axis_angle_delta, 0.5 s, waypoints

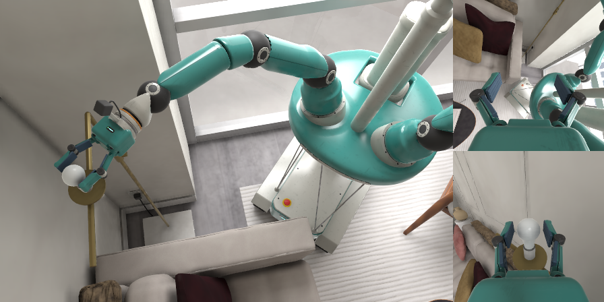R 770 -431 1397, 100 -5 4, -5 -100 0, 56. L 366 289 1335, 36 -72 -59, -67 -64 38, 96. Camera 800 -40 2063, -33 -23 -91, -56 83 -1

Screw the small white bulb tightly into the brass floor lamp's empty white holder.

right position: 0.0 0.0 -0.3; rotation: 0.00 -0.01 1.00 10.1
left position: 0.0 0.0 0.0; rotation: 0.07 0.97 0.23 0.1
